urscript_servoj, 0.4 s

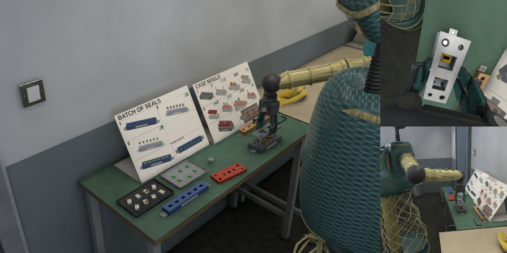R joints 100 107 65 130 77 80 -41, 396 -568 91, 0 0 -100, 91 -41 0, 58. Torso joints 702. Base. Camera 172 1103 1058, 29 -81 -50, -94 -34 0
servoj([1.7405, 1.8734, 1.1373, 2.2685, 1.3499, 1.3970, -0.7171])
rq_move(123)
set_torso([0.702])
set_base([0.000, 0.000, 0.0000])

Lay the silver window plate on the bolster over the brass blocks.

servoj([1.7347, 1.8692, 1.1209, 2.2644, 1.3349, 1.3777, -0.7135])
rq_move(146)
set_base([0.000, 0.000, 0.0003])
